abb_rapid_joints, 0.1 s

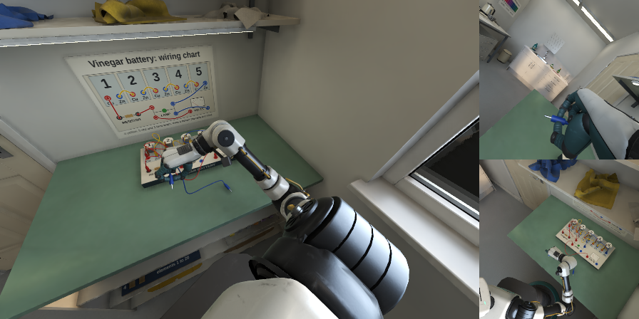R joints 17 34 128 90 -78 -34, 424 -121 1074, 20 48 -85, 20 83 52, 1, tips 18 34 106, 19 56 108, 7 45 63, -10 43 56, -22 41 51. Torso joints 380. Base. Head -45 45. Camera 58 -62 1483, 49 -50 -72, -71 -71 1
MoveAbsJ [17.3,33.9,128.0,90.0,-77.8,-34.1], vmax, fine, tool0;
g_MoveTo 1.4;
Set_thumb [18.1,34.1,106.1];
Set_index [19.3,56.1,107.6];
Set_middle [6.6,44.8,62.7];
Set_ring [-10.1,42.9,55.8];
Set_little [-21.9,41.5,50.5];
Set_torso [379.8];
Set_base [0.0,0.0,0.0];
Set_head [-44.9,45.0];

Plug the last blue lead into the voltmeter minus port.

MoveAbsJ [22.3,33.0,127.5,94.2,-77.5,-43.3], vmax, fine, tool0;
g_MoveTo 0.0;
Set_thumb [19.1,44.1,100.1];
Set_index [21.3,45.1,101.6];
Set_ring [-10.7,42.4,55.6];
Set_little [-21.6,41.5,50.5];
Set_base [-0.1,0.1,0.0];
